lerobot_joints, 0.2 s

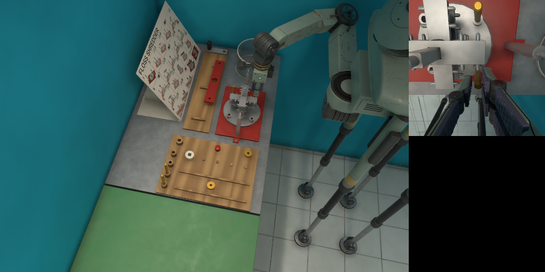R joints 91 102 -71 135 -68 94 47, 522 -109 910, 0 0 -100, 0 -100 0, 15. Torso joints 610. Base. Camera 534 832 2009, 11 -52 -84, -98 -21 0
{"j1.pos": 90.8, "j2.pos": 102.0, "j3.pos": -71.0, "j4.pos": 135.1, "j5.pos": -68.0, "j6.pos": 94.3, "j7.pos": 47.3, "grip.pos": 12, "t1.pos": 609.6, "forward.pos": 0.0, "left.pos": 0.0, "turn_left.pos": 0.0}

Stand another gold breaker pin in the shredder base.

{"j1.pos": 90.0, "j2.pos": 104.4, "j3.pos": -66.6, "j4.pos": 132.5, "j5.pos": -63.5, "j6.pos": 96.5, "j7.pos": 47.1, "grip.pos": 12, "t1.pos": 609.7, "forward.pos": 0.1, "left.pos": -0.1, "turn_left.pos": 0.0}
